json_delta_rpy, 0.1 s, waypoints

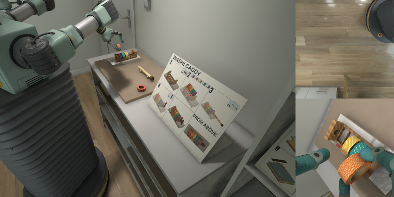R 659 -57 157, 56 -31 -77, -67 37 -64, 51, tips 0 -33 147, 29 17 147, -29 17 147. L 287 447 316, 0 0 -100, 0 -100 0, 142, tips 0 82 147, 71 -41 147, -71 -41 147. Base. Camera -273 -816 650, 67 38 -63, 49 -87 0

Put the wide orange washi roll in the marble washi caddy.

{"right": {"position": {"x": 70.4, "y": -41.3, "z": -2.8}, "rotation": {"roll": 0.2, "pitch": 0.5, "yaw": -0.3}, "grip": 0.26, "thumb": {"thumb_x": 0.0, "thumb_y": 0.1, "thumb_z": 0.0}, "index": {"index_x": -11.1, "index_y": -2.2, "index_z": -2.8}, "middle": {"middle_x": 10.9, "middle_y": -2.3, "middle_z": -2.8}}, "left": {"position": {"x": 0.7, "y": -0.7, "z": 0.0}, "rotation": {"roll": 0.1, "pitch": 0.0, "yaw": 0.0}}, "base": {"forward": 0.0, "left": -0.1, "turn_left": 0.0}}
